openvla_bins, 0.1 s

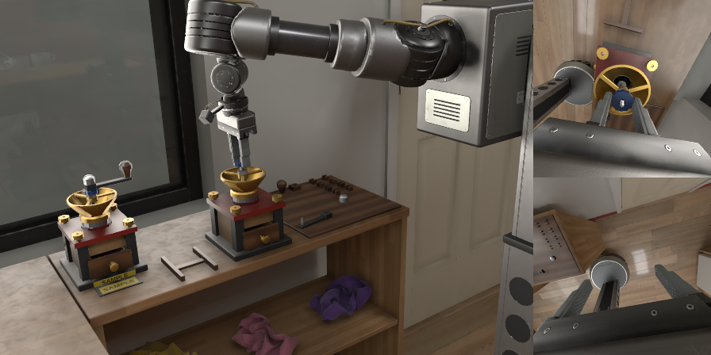R 546 -351 1756, 5 94 35, 85 -22 47, 110. L -62 -43 1440, 11 92 38, -52 -27 81, 36. Base. Camera 674, -5 -94 -35

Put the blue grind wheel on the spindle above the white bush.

128 128 128 128 128 128 255 127 129 128 130 128 127 0 128 128 128
